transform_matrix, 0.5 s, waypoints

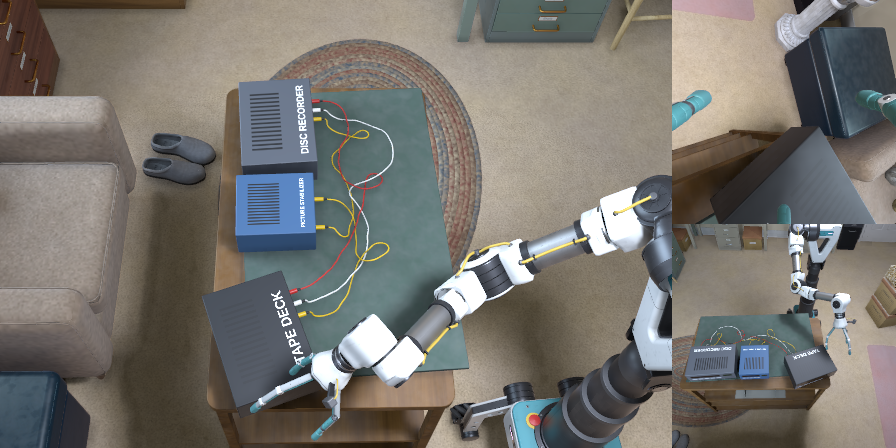R 789 13 182, 57 14 -81, 60 -74 29, 160, tips 0 -87 199, 75 43 200, -74 43 200. Base. Camera 773 503 1785, -7 -50 -86, -99 10 2
matrix: 0.564 0.600 0.567 0.789 0.654 -0.744 0.136 0.013 0.504 0.294 -0.812 0.182; gripper: 0.160; thumb: 0.000 -0.087 0.199; index: 0.075 0.043 0.200; middle: -0.074 0.043 0.200
base: 0.000 0.000 0.000

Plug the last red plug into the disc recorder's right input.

matrix: 0.567 0.591 0.574 0.862 0.648 -0.750 0.133 0.073 0.509 0.297 -0.808 0.148; index: 0.075 0.043 0.199; middle: -0.075 0.043 0.200
